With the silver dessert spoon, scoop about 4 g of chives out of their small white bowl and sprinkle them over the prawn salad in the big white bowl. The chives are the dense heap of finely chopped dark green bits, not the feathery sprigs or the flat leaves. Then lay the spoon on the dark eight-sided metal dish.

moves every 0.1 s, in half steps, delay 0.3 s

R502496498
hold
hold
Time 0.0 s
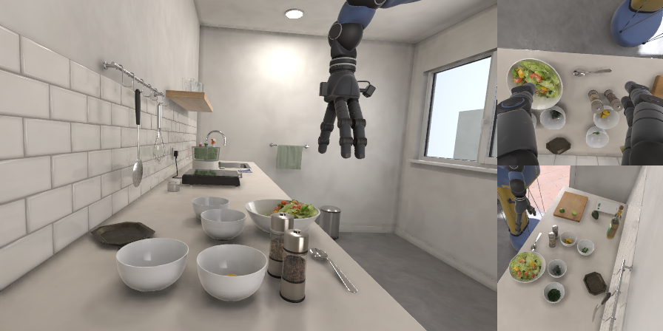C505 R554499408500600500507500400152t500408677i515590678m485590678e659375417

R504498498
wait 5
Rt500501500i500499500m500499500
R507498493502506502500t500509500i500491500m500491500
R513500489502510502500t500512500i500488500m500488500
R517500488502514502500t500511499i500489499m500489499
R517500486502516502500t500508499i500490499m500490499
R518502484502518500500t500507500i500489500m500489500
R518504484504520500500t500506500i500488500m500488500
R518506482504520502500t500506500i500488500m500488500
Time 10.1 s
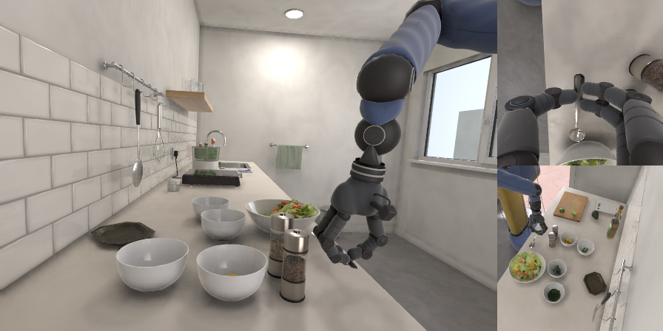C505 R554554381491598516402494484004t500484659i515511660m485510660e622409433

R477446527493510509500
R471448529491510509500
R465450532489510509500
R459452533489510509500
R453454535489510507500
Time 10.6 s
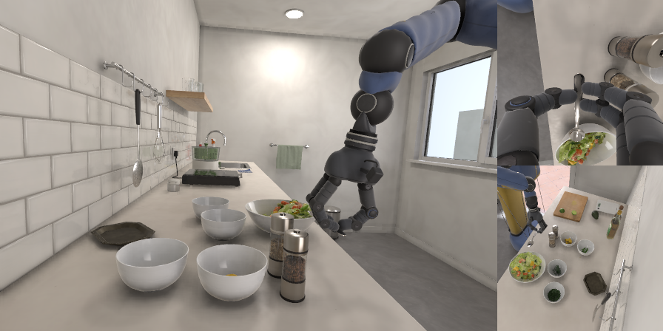C505 R549540387484598511401485492004t500484659i515511660m485510660e639405436

R450460538487510507500
R446462538487512507500
R442466540487512507500e505522510
R438470541485512508500e497524510
R434472541485512506500
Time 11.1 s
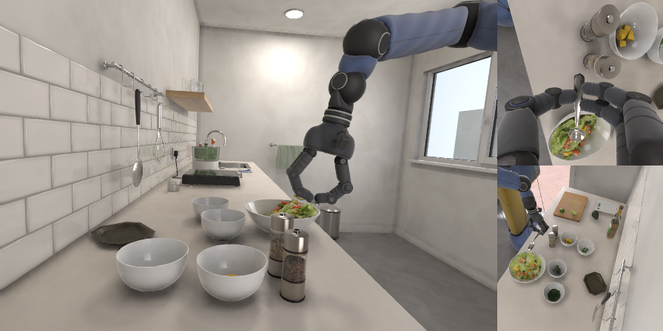C505 R537529397478597501403478504004t500484659i515511660m485510660e650408438

R430474544485512506500
R428478542485512506500
R428480544485512506500
R426482542483512506500e464528506
R426484542483512506500e458516499
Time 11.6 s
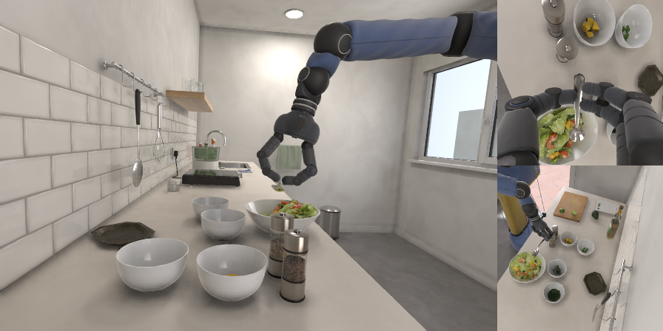C505 R519521408472595489405475519004t500484659i515511660m485510660e647414441

R426486542485512506500e451500491
R426488542485510506500e447502490
R426488540485510506500
R430492538484510504500
R430494538486510503500
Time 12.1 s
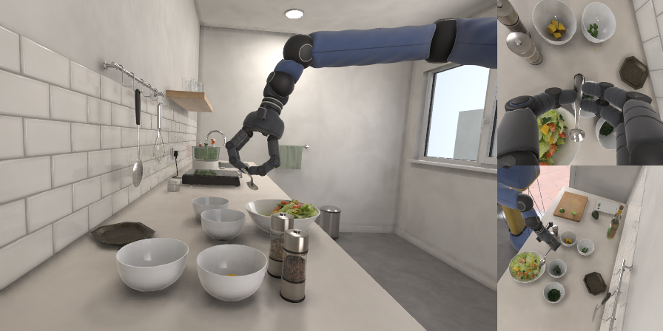C505 R498518421468592477409476533004t500484659i515511660m485510660e636417440

R432494538486510503500
R433494533486510503500
R437496533486510503500
R441498530488508503500
R443498528488508503500
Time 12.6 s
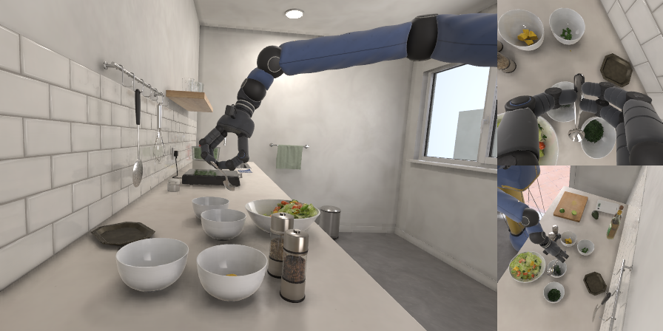C505 R478517432464587466413481545004t500484659i515511660m485510660e620418436

R448498524488508503500
R454498523490508503500
R460498520492506503500
R465498516492506503500m500497498
R479498508
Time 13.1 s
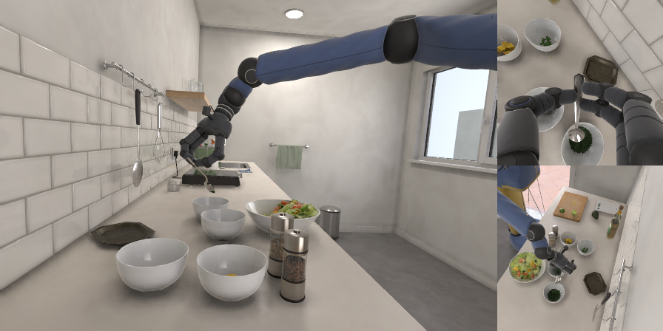C505 R461517441460582459416486553004t500484659i515511660m485510660e603423432

hold
hold
hold
hold
hold
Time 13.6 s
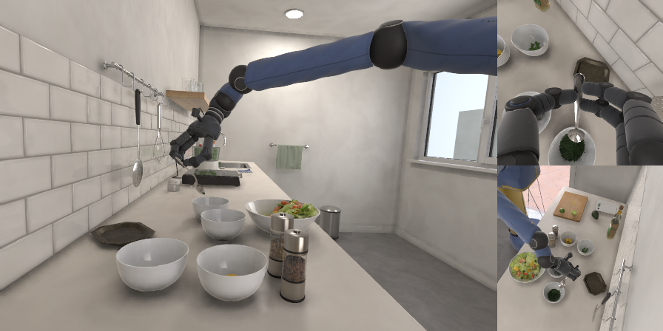C505 R453518445458579456419488557004t500484659i515511660m485510660e596427429

R505524510490496503500
R510552521482494504500
R514566523486496503500
R509554509
R508538501
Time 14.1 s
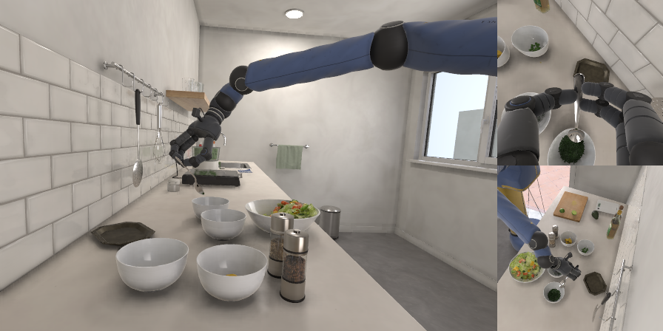C505 R453519446457577453418489556004t500484659i515511660m485510660e595429430

R510526501
R513520505
R511518507
R506518503506500495500
R502518498511500489500
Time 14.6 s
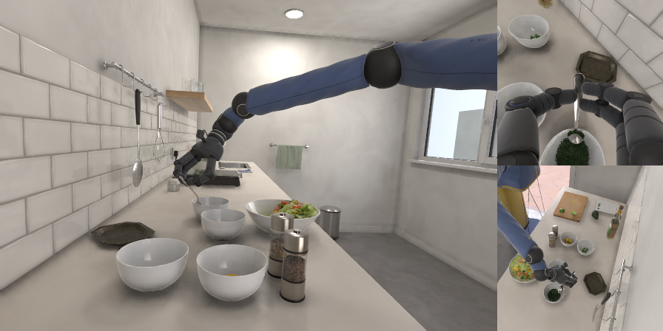C505 R455533449457574448417491555004t500484659i515511660m485509660e594440432

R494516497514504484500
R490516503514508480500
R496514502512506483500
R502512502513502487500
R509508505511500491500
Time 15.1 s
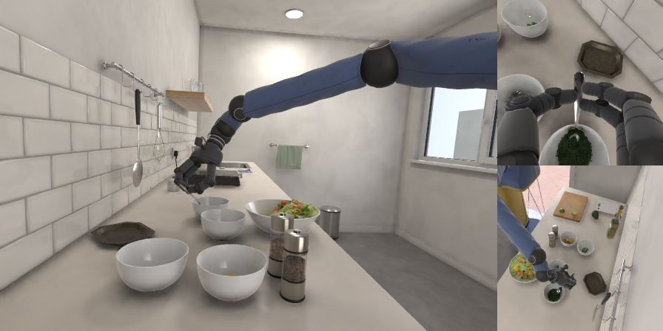C505 R456540451462580453417493556003t500484659i515511660m485509660e589439429

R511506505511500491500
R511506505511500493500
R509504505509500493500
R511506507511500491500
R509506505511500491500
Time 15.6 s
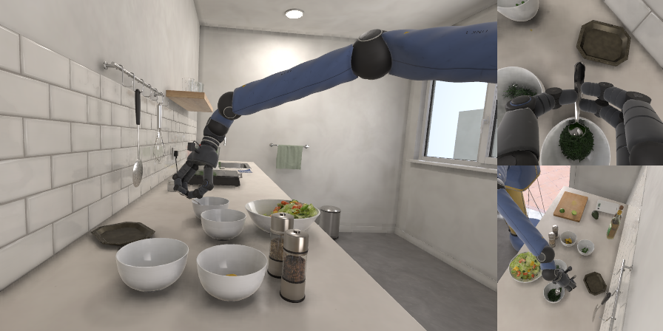C505 R456545453471588462418498557003t500485658i515510659m485509660e581436422

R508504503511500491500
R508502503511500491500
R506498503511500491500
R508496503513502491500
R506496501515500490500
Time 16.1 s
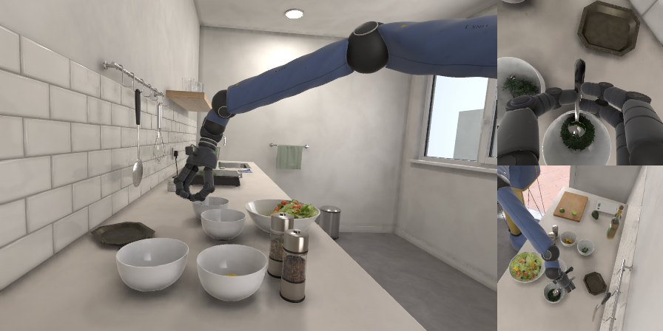C505 R458548455478593470418499557002t500485658i515510659m485509660e576433418

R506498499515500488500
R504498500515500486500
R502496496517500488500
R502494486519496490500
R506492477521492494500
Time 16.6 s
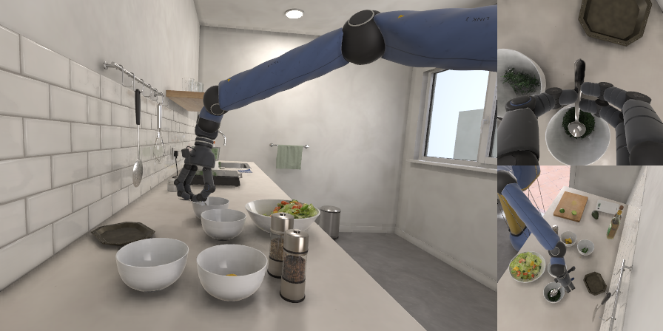C505 R459548457487597481418500557002t500485658i515510659m485509660e569430411

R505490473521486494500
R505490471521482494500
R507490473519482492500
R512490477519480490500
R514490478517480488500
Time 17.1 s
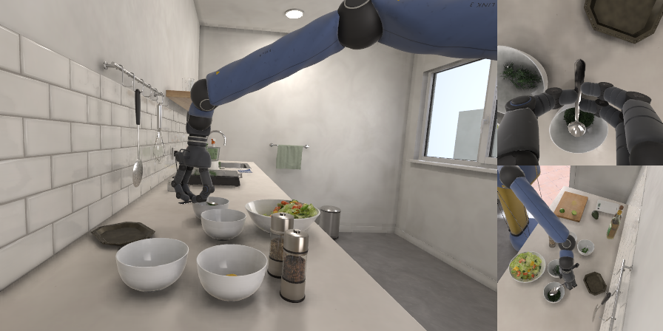C505 R460548454496600498415497552002t500485658i515510659m485509660e563423403

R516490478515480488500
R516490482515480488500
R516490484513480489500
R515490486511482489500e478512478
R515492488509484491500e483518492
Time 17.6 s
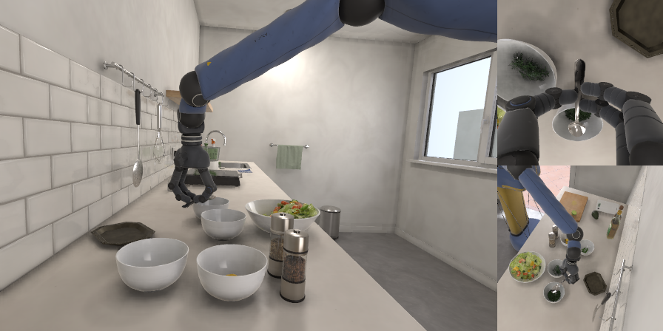C505 R462546448503599514406498535002t500485658i515510659m485509660e558414392

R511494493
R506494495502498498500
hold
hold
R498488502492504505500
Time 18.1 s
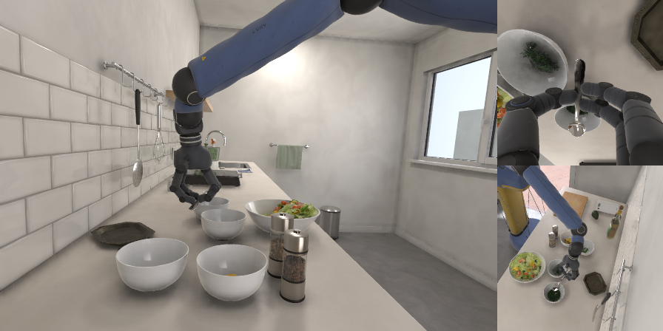C505 R465545446508597523402504520002t500485658i515510659m485509660e556412388

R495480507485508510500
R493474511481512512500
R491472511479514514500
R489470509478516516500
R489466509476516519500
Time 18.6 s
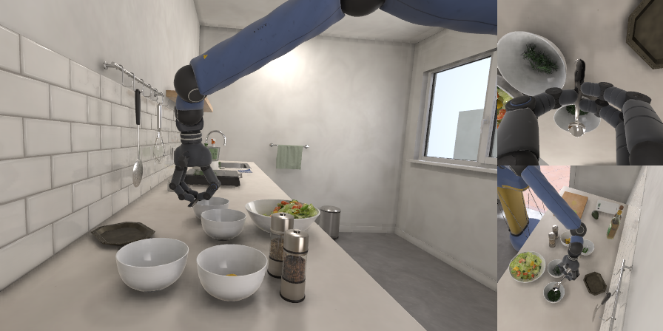C505 R464544446506598518403502523002t500485658i515510659m485509660e558412391

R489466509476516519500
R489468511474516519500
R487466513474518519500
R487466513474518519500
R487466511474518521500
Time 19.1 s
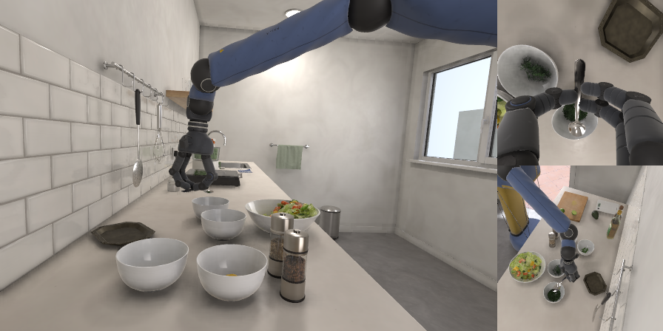C505 R460537449492600497407494537002t500485658i515510659m485509660e569414405

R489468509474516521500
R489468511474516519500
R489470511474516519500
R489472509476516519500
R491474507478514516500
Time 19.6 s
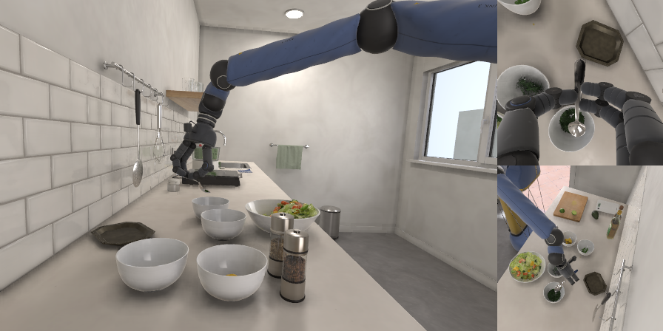C505 R456529452475594479415489552002t500485658i515510659m485509660e582422419

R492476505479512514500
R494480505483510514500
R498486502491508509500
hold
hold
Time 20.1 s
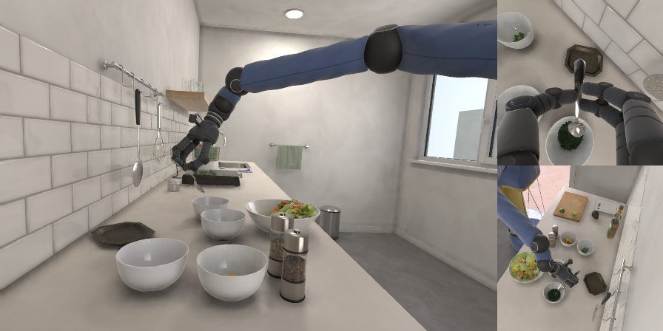C505 R451522455456582463426490567003t500485658i515510659m485509660e592431429

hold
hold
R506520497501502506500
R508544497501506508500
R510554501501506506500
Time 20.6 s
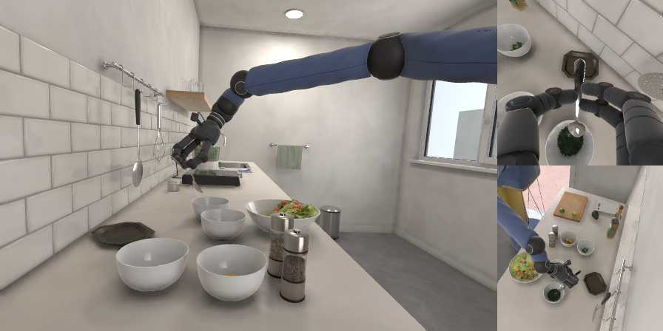C505 R450520455451578461429490570003t500485658i515510659m485509660e596434431

R506550499
R508542499
R510530501
R510512501
R506500499
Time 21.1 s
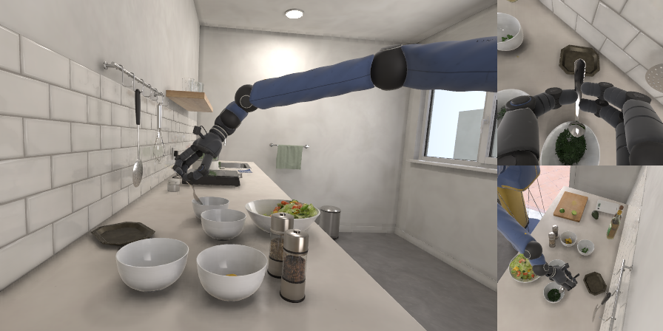C505 R451532456447577463432487572003t500485658i515510659m485509660e600440435

hold
hold
R504496498
R504500500498500500500
R506502503496502500500
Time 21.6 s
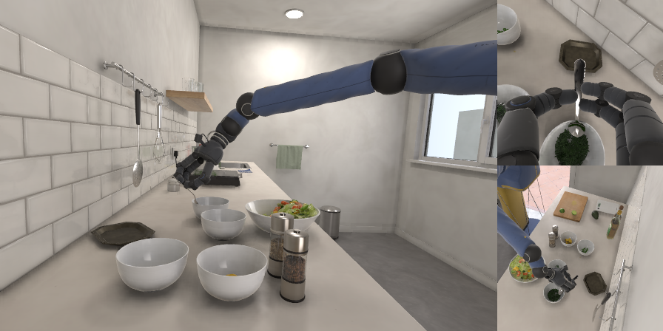C505 R452536456447576463432487572003t500485658i515510659m485509660e600443436

R507504505496504500500
R507504505496504502500
R504504504496502502500
R504504504496502500500
R506504499500500500500
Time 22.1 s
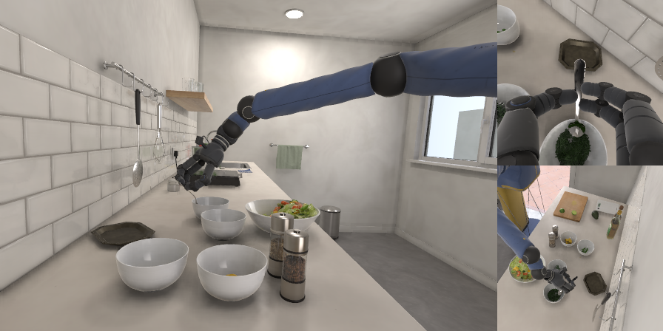C505 R453538457446575462433489573003t500485658i515510659m485509660e601444436

R508504495506498497500
R509502493508496497500
R507502493508496497500
R508504495508498495500
R506504495507498493500
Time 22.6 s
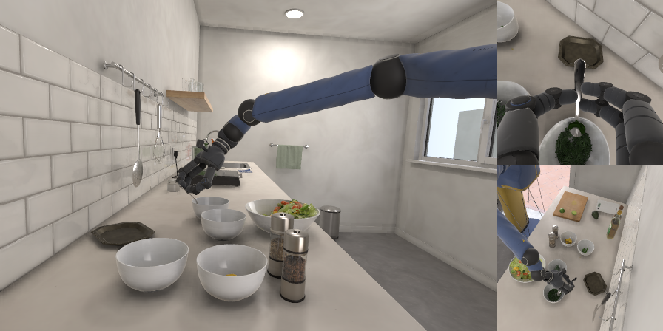C505 R454541458447576462433489573003t500485658i515510659m485509660e601445437

R504504498507500491500
R504504498507500489500
R506504497507500489500
R506504499505500491500
R508502501505500491500
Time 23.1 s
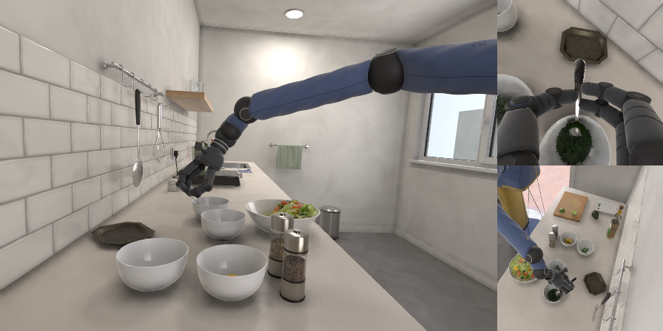C505 R454543457452581466431488571003t500485658i515510659m485509660e598443435

R508500501
hold
R504496498
hold
hold
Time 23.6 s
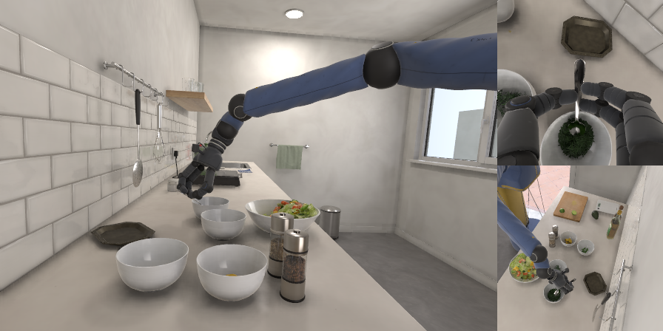C505 R456545458458585469430491571003t500485658i515510659m485509660e593440431

hold
hold
R504494498
hold
hold
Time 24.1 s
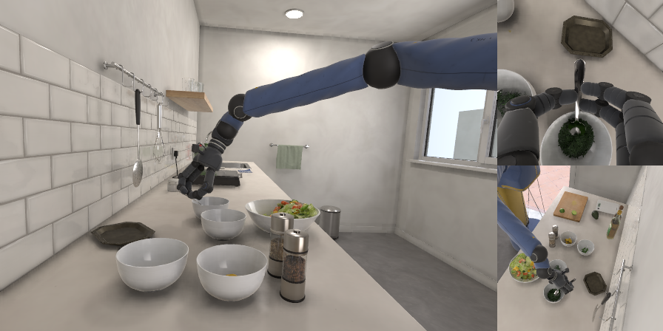C505 R456545458458586470430491571003t500485658i515510659m485509660e593440431

Rt500503498i500499500
hold
hold
hold
hold
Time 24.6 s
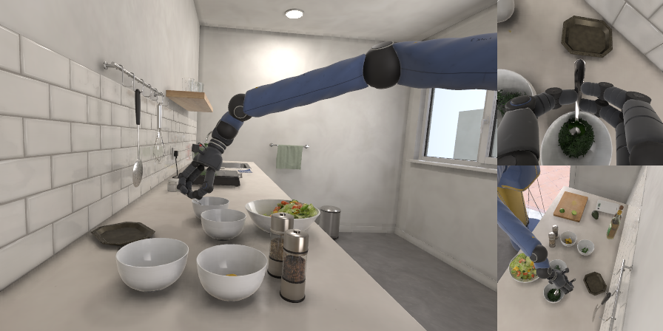C505 R456545458458585470430491571003t500485658i515510659m485509660e593440431

hold
hold
hold
hold
R514498497506496499500
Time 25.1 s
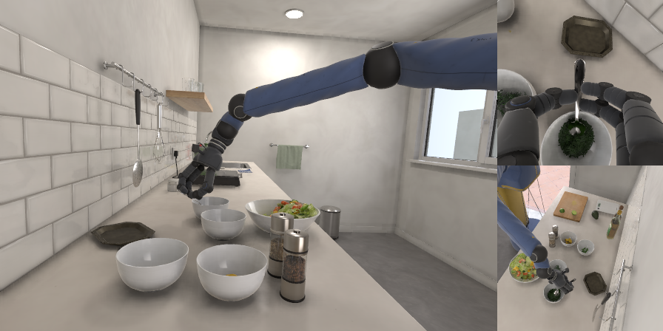C505 R456545458458585469430491571003t500485658i515510659m485509660e593440431

R522502498510494499500
R520502500510494495500
R516504502507498491500
R512502503505500491500
R515500504505500491500
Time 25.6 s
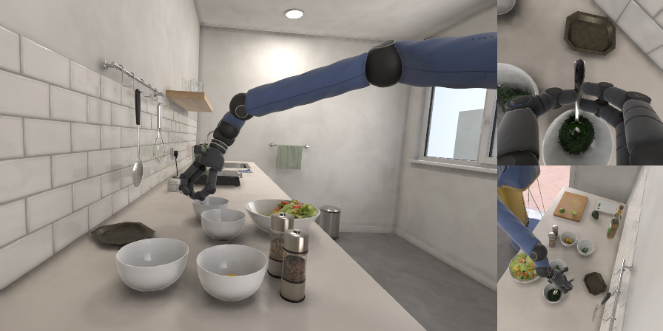C505 R458546458460587472428488568003t500485658i515510659m485509660e594438432

R515496504505500491500
R512494503505500491500
R510496503507500489500
R508494499511500487500
R510496495514496484500
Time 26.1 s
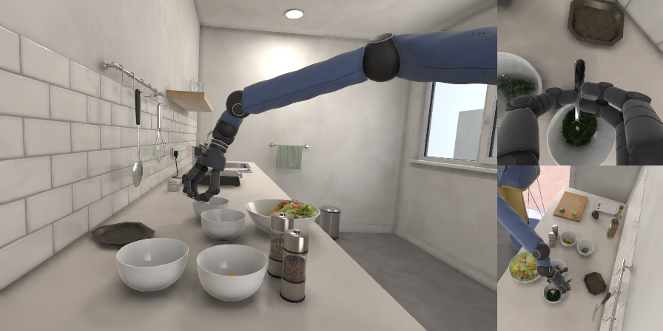C505 R462548460467591476426491567003t500485658i515510659m485509660e591436429

R513498491516490484500
R515498486516488482500
R512496485518486480500
R504494483518484482500
R498492480518480482500
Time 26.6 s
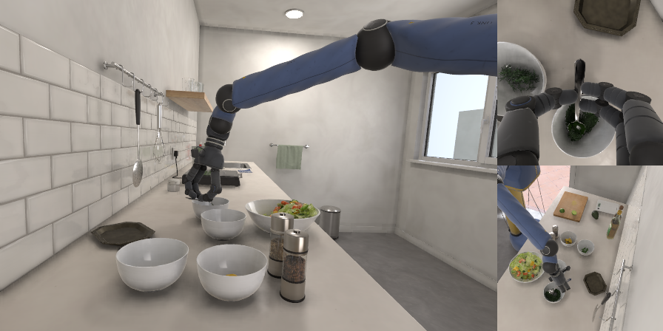C505 R464548459480597485422493563003t500485658i515510659m485509660e583430422

R496490480518478482500
R496490478518478484500
R500488480518478484500
R504486481516478484500
R506486483515480486500
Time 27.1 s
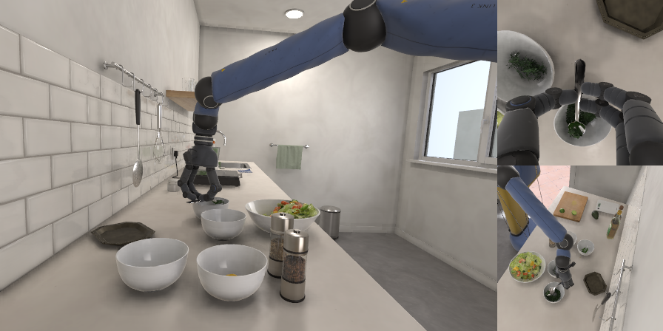C505 R464547456497600499412498547003t500485658i515510659m485509660e568424408

R509486487515482488500
R509486489513482489500
R509486487513484489500
R509488489511486491500
R509488491509488493500
